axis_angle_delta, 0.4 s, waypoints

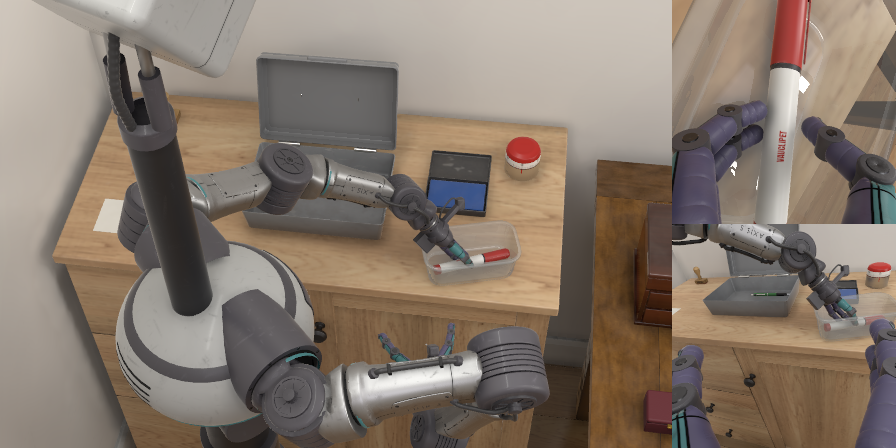R 262 -91 189, 47 87 -15, 87 -49 -5, 83, tips 0 -50 96, 8 49 97, -8 49 97. L 486 64 29, 39 -47 -79, -18 -88 44, 19, tips 0 15 96, 8 -14 96, -8 -16 97. Camera -297 -786 1531, 34 54 -77, 81 -58 -5

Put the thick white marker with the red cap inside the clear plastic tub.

right position: 0.0 0.0 0.0
left position: 0.0 -0.1 7.1; gripper: 1.9; thumb: 0.0 0.1 0.0; index: 0.0 -0.1 0.0; middle: 0.0 -0.1 0.0
